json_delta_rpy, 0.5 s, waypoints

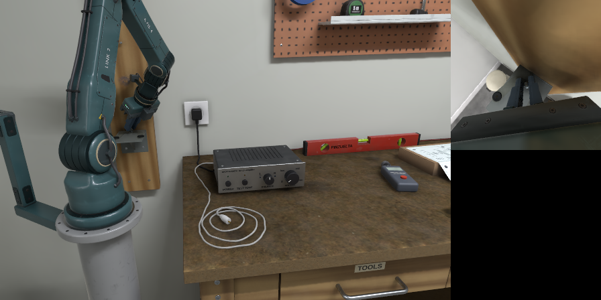R 332 220 1003, 7 64 -76, 99 -12 0, 13. Camera -396 -538 1271, 82 46 -34, 48 -88 -3

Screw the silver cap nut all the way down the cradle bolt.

{"arm": {"position": {"x": -0.2, "y": 0.5, "z": -0.1}, "rotation": {"roll": 0.0, "pitch": -0.1, "yaw": -26.8}, "grip": 0.07}}
